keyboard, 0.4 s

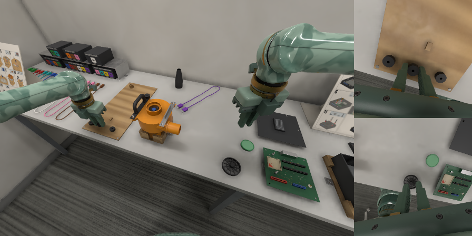R 210 310 262, 2 100 0, 99 -2 17, 14. L -351 460 383, -1 100 0, 98 1 -20, 22. Base. Head 0 48. Camera 1291, 0 74 67, 100 0 0

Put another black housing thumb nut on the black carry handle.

L> d52 r59 s14 q7 x9
